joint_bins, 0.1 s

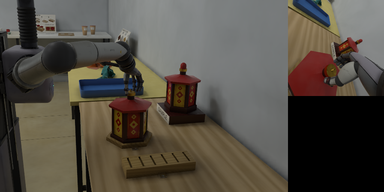R joints 130 55 61 118 -72 -48 5, 450 -60 216, 0 0 -100, 60 80 0, 50, tips 13 8 105, 18 70 105, 3 71 105, -10 71 102. Torso joints 732. Base. Camera 343 -1185 564, 13 94 -31, 99 -13 4

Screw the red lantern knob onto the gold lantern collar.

133 119 128 127 121 127 153 159 128 128 128 128 128 128 128 128 128 128 128 128 128 128 128 128
